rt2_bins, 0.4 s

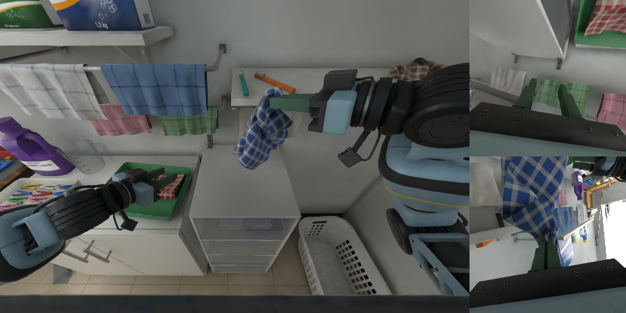R 441 -83 1270, 59 78 -22, -80 60 0, 2. L 463 208 1031, 81 -40 -42, 44 90 0, 41. Base. Head 0 43. Camera 151 0 1398, 73 0 -68, 0 -100 0

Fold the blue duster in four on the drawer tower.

0 131 139 84 126 130 132 255 123 123 135 121 112 118 159 128 128 128 128 128
